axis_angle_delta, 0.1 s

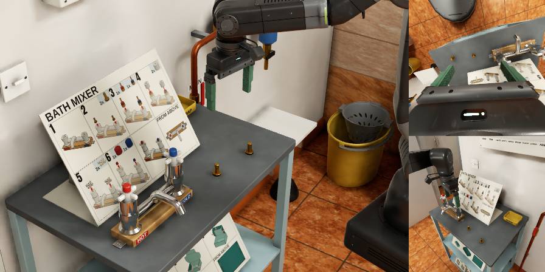R 458 234 279, 0 0 -100, 0 100 0, 110. Base. Camera -437 1186 1046, 59 -58 -56, -70 -72 0

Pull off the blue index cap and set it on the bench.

position: 0.4 0.1 -0.2; rotation: -0.34 0.94 -0.02 0.2
base: 3.4 1.4 0.0
